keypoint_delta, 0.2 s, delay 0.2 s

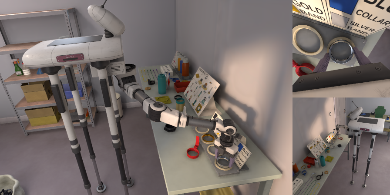R 362 831 791, 0 100 0, 60 0 -80, 75. Base. Camera 1669, -4 46 89, 100 8 0

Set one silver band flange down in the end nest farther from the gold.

R500506500495500508507500492
